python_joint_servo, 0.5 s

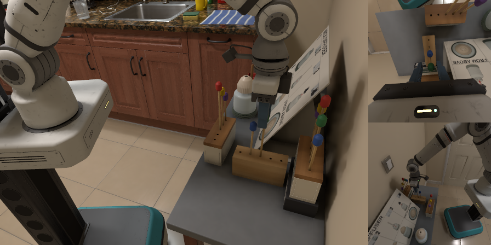R joints 9 37 94 0 48 13, 628 -87 977, 0 0 -100, 37 93 0, 36. Torso joints 551. Base. Camera 494 -582 1342, -9 80 -59, 99 4 -9
arm.servo_j([0.150, 0.647, 1.646, -0.004, 0.844, 0.228])
arm.gripper.move(0.036)
torso.move(0.551)
base.move(0.000, 0.000, 0.000)

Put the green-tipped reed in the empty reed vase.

arm.gripper.move(0.000)
